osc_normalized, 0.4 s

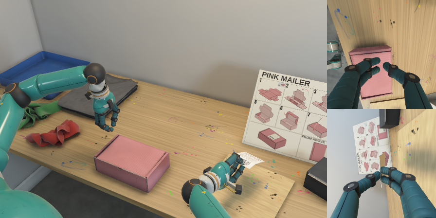R 665 -299 143, 97 -8 -24, -24 2 -97, 0, tips 0 -9 144, 12 5 145, -12 5 145. L 555 172 159, 14 0 -99, 99 2 14, 5, tips 0 12 145, 12 -11 147, -12 -10 147. Base. Camera -125 -661 954, 63 53 -57, 62 -78 -4

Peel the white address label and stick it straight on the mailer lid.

[-0.244, 0.554, 0.039, 0.004, 0.004, 0.071, 1.00, 0.000, 0.000, 0.000, 0.000, 0.000, 0.000, 0.000, 0.000, 0.000, 0.000, 0.000, 0.000, 0.000, 0.000, 0.000, 0.91, 0.000, 0.000, 0.000, 0.000, 0.000, 0.000, 0.000, 0.000, 0.000, 0.000, 0.000, 0.000]
